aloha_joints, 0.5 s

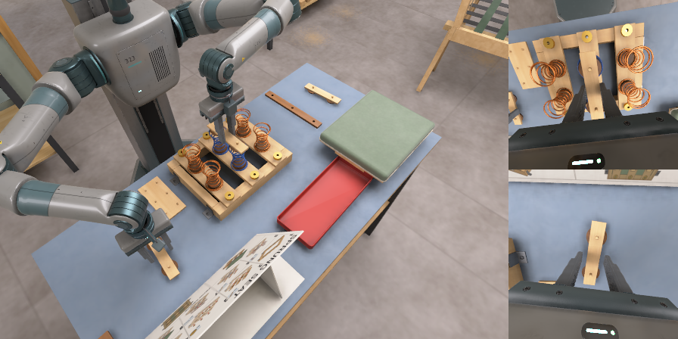R joints 102 51 -103 91 -83 86 46, 646 -371 897, 0 0 -100, -12 -99 0, 50. L joints 113 16 -95 99 111 -88 -99, 545 -2 1026, 0 0 -100, 0 100 0, 31. Torso joints 611. Base. Camera 1087 -395 1771, -42 39 -82, 70 71 -2
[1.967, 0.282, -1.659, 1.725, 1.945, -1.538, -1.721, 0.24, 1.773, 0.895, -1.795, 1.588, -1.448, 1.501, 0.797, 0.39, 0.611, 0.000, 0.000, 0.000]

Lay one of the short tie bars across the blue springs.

[1.954, 0.283, -1.665, 1.736, 1.932, -1.528, -1.714, 0.39, 1.740, 0.897, -1.801, 1.591, -1.470, 1.470, 0.800, 0.39, 0.611, 0.000, 0.000, 0.000]
